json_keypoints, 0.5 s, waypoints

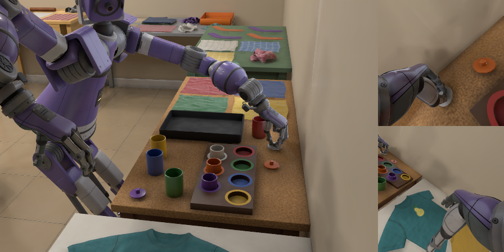R 228 -637 1119, 0 0 -100, 100 0 0, 96, tips 15 -12 123, 21 106 124, 4 106 125, -13 107 122. L 693 58 826, 0 0 -100, -98 18 0, 5, tips 15 -35 124, 24 -54 125, 6 -57 125, -10 -40 59. Base. Camera 613 -1281 1541, -16 88 -44, 99 17 -2
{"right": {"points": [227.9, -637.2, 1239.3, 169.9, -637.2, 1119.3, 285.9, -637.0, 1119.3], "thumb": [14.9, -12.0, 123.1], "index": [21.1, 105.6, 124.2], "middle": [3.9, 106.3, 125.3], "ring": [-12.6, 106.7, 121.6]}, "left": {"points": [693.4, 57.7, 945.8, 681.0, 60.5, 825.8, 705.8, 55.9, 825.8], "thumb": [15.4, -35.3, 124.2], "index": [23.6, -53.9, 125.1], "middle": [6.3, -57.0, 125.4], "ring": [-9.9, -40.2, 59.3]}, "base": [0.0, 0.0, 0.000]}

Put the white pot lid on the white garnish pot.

{"left": {"points": [686.9, 54.4, 982.4, 677.2, 56.2, 862.4, 696.8, 52.2, 862.5], "thumb": [15.4, -42.9, 121.7], "index": [22.7, -50.1, 123.8], "middle": [6.1, -52.1, 123.5], "ring": [-9.9, -41.2, 57.4]}, "base": [0.0, -0.1, 0.000]}
